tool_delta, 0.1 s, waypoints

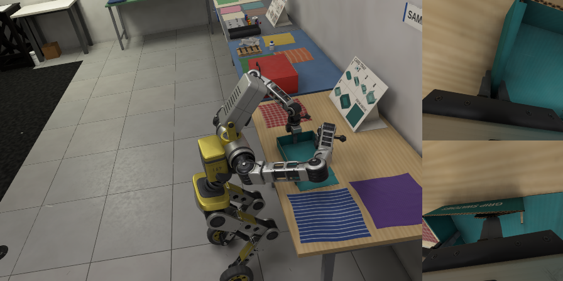R 399 1162 1339, -4 95 31, 13 31 -94, 0. L 296 1187 1501, 1 100 0, 13 0 -99, 9. Base. Camera 2006, -9 59 80, 99 15 0

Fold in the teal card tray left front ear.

R481513497500500499500 L500500503500499499491 B500500500
